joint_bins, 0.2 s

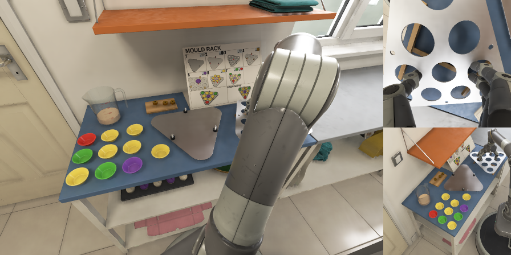R joints 62 19 5 86 -27 89 -92, 357 -468 821, 2 0 -100, 99 16 2, 110, tips 0 -71 176, 30 60 178, 0 62 178, -30 99 175. Torso joints 423. Base. Head -31 42. Camera 12 113 1299, 63 -38 -67, -52 -86 0

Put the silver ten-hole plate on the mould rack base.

125 125 128 133 129 126 139 141 128 128 128 128 128 128 128 128 128 128 128 128 128 128 128 128 128 128
